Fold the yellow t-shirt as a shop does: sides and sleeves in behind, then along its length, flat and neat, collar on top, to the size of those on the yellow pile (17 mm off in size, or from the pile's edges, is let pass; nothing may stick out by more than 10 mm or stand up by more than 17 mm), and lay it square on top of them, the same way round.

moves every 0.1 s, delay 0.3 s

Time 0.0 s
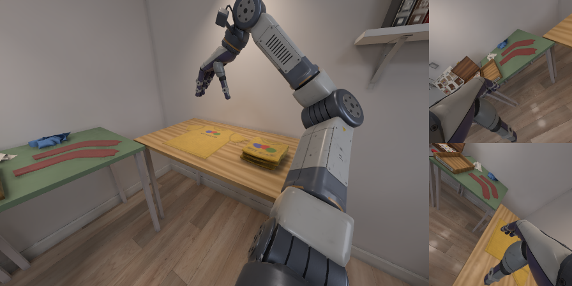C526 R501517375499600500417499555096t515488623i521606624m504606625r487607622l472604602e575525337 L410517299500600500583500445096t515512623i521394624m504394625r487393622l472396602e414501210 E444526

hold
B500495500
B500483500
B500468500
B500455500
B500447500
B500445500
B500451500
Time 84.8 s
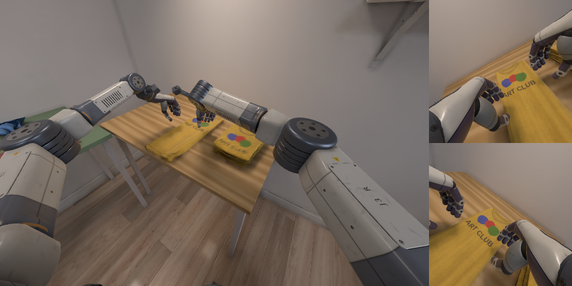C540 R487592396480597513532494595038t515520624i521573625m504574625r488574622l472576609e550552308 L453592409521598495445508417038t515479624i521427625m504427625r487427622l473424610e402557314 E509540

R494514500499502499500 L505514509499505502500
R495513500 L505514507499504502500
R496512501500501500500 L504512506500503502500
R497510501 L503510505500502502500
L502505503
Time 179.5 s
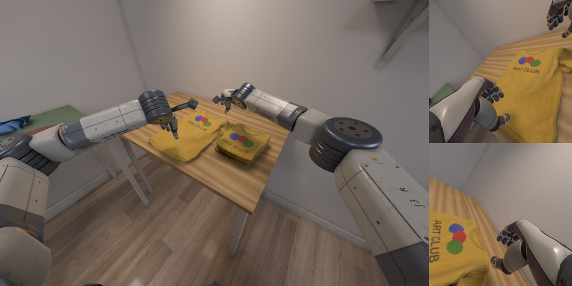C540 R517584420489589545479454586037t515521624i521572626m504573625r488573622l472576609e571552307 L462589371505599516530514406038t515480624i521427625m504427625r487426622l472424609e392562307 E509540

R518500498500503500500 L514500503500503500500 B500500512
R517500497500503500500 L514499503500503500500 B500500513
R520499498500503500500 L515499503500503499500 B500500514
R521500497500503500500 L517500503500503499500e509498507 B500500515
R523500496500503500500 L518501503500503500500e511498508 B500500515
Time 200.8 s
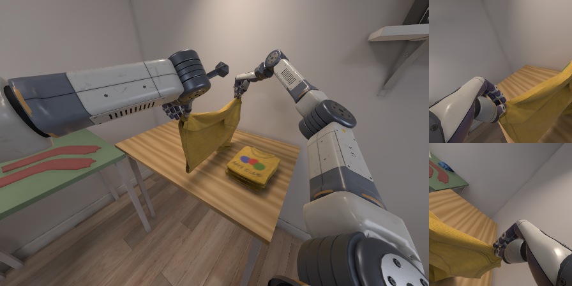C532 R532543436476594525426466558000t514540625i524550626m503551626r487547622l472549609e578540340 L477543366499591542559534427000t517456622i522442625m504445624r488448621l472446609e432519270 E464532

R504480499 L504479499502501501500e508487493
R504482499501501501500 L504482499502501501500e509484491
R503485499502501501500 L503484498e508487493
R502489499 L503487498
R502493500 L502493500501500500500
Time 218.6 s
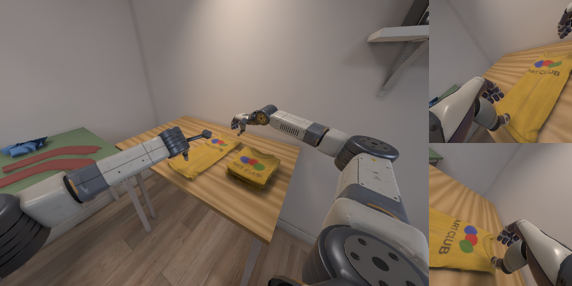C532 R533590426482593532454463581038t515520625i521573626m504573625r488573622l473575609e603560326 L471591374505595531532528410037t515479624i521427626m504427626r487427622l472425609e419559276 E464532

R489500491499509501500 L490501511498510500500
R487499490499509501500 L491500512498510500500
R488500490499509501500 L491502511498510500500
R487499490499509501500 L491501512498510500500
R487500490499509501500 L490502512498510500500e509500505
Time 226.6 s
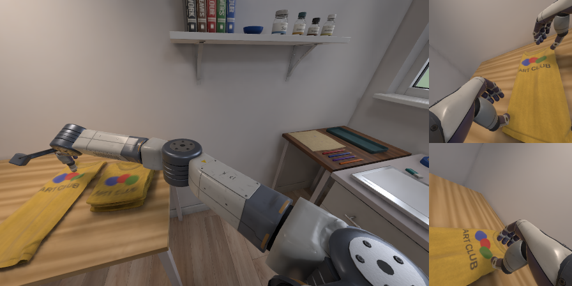C532 R366589354469594515422466552038t515520625i521573626m504573625r488573622l473575609e482559320 L348591292498598522568518429037t515479624i521427626m504427626r487427622l472425609e370557181 E464532

R496500497500499500500 L499500497
R498499498 L499500497 B500500498
hold
hold
hold
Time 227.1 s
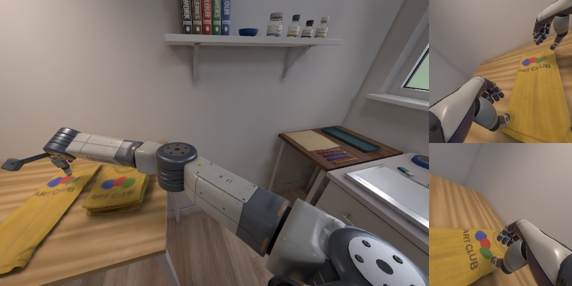C532 R363590351469594514421466551038t515520625i521573626m504573625r488573622l473575609e479559317 L346592289497598522570517430037t515479624i521427626m504427626r487427622l472425609e371558178 E464532

E504500
E522503
E553509
E587514
E615519
E632521
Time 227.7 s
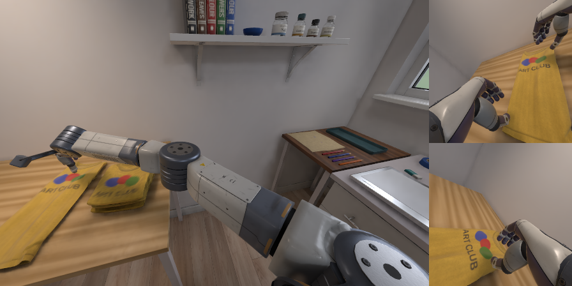C532 R369589357469594516423466554038t515520625i521573626m504573625r488573622l473575609e483559318 L349592296498598522566517427037t515479624i521427626m504427626r487427622l472425609e369558184 E467532

E632522
E618519
E589515
E553509
hold
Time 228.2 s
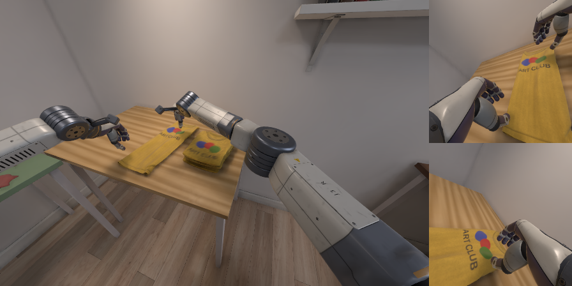C538 R471587411484594531470466589038t515520625i521573626m504573625r488573622l473575609e541557312 L419590374512598519511517402037t515479624i521427626m504427626r487427622l472425609e369555272 E503538

hold
hold
hold
hold
hold
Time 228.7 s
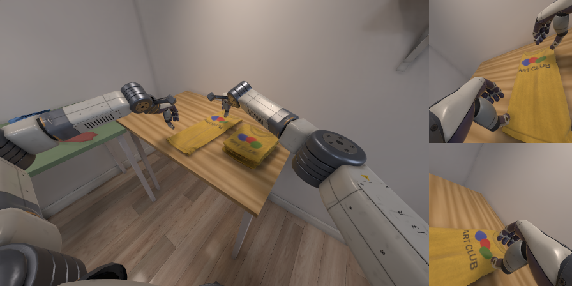C540 R517586413492594533493466594038t515520625i521573626m504573625r488573622l473575609e560556301 L457589390516598515486517402037t515479624i521427626m504427626r487427622l472425609e384554303 E517540

R500500499t500502500i500498500r500497500l500497500 L499500501499503500500t500499500i500502500m500501500r500503500l500503500
R499500497499500501500t500507499i500495499m500498500 L498500503499507499500t500494499i500505499m500502499
R499500496499501501500t500503500i500497500m500497500 L498500505499509499500t500497500i500503500m500503500r500502500
R499500495499502501500t500507498i500496499 L498500505498511499500t500493499i500504499m500503499
R498500494498502502500t500499500i500501500 L498500505497512499500t500501500i499500500m499500500
R498500493498502502500i500501500 L497500506497513499500i500499500m500501500
R496501491498502502500 L498501507497513499500
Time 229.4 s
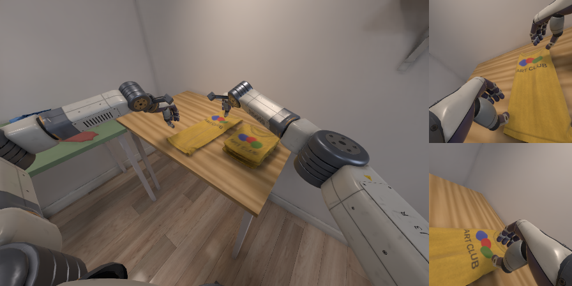C540 R517586412492594533493467594031t515525624i521569625m504571625r488570622l473573609e562556301 L457589391518598513479516404031t515476624i521431625m504429625r487430622l472427609e384555303 E517540

R495501490498503502500 L498501507497514499500
R493501489497504503500e505495500 L499500506498514499500e505501504
R492501488497505503500e504490500 L499501506498514499500m500499500e503501503
R491501487497505503500e503491500 L500502506498513499500
R490502486496505503500 L501502506498513500500
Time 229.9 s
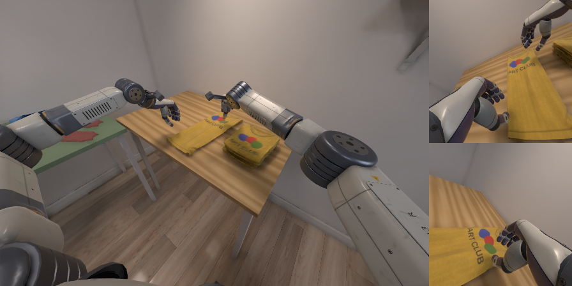C540 R515587408490595530499470595031t515524624i521570625m504570625r488570622l473572609e565556300 L456589394521598502456511411031t515476624i521430625m504431625r487430622l472427609e386555305 E517540

R489502485496506503500 L502502505498512501500
R486502483496508503500 L504502505499510501500
R484505480496509504500 L504505504499509501500
R480506478495511504500 L504507503499509501500
R479508478495512504500 L505509503499508501500e510501509
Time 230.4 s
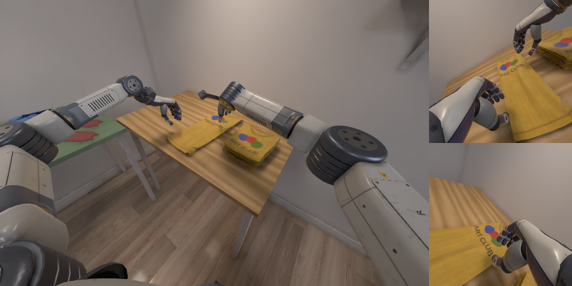C540 R510587401487596526510476596031t515524624i521570625m504570625r488570622l473572609e567553300 L456590396521597493436509424031t515476624i521430625m504430625r487430622l472427609e391556311 E517540

R478509477495512504500 L506510503499507501500e510499509
R480510479495510503500 L505509502499506501500
R481510481495509503500 L505509502499504501500
R482509484496507502500 L504509502
R484509487497506502500 L504508501500501501500
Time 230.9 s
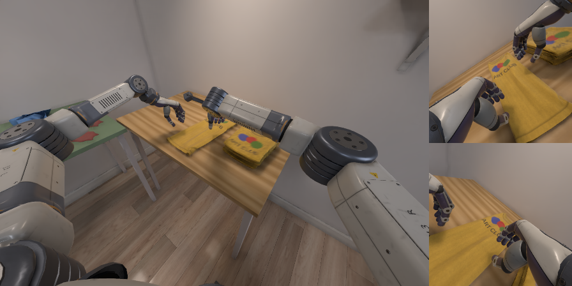C540 R499591389484597521531485594031t515524624i521570625m504570625r488570622l473572609e563554301 L459594398518598488425506434031t515476624i521430625m504430625r487430622l472427609e397557316 E517540

R486510490497505501500 L504507500500501501500
R487510491498504501500e487502500 L504507500500501501500
R489510493498503501500e489501500 L503507501
R490509494498503501500 L502506501
R491509495498502501500 L502506500500500501500
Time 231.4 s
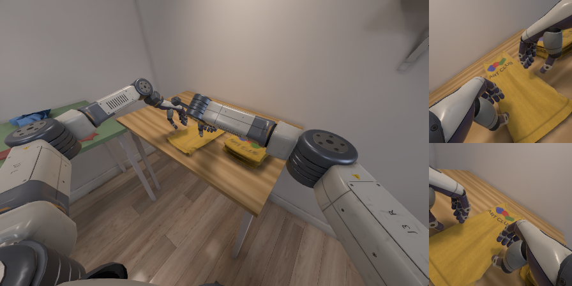C540 R490596381483597517543492590031t515524624i521570625m504570625r488570622l473572609e555556301 L461598398516598487422504438031t515476624i521430625m504430625r487430622l472427609e399559318 E517540

R492508496499502500500 L502506500
R493506498499501500500 L502505500
R495505498499501500500 L501504500
R497503499
hold
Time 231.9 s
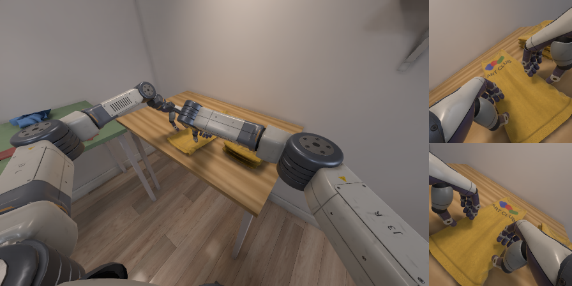C540 R485601378482597515548496588031t515524624i521570625m504570625r488570622l473572609e550557301 L462601398515598487422503438031t515476624i521430625m504430625r487430622l472427609e400560318 E517540

hold
hold
R500502500 L500501500501500500500
R500504500 L500503500
R500506500 L500505500
R500506501 L500506500
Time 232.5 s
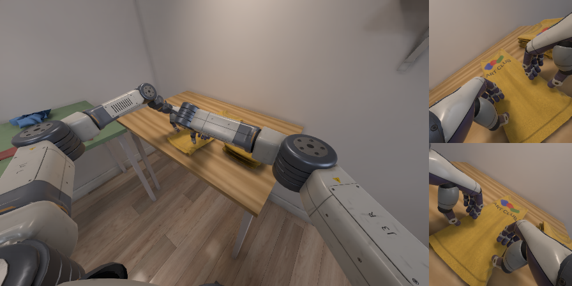C540 R484602378482597514548496587031t515524624i521570625m504570625r488570622l473572609e548558300 L463602398515598487422503438031t515476624i521430625m504430625r487430622l472427609e400560319 E517540

R500506501 L500506500
R500505500 L500506500
R500505500 L500506500
R500506500 L500506500
R500506500 L500506500
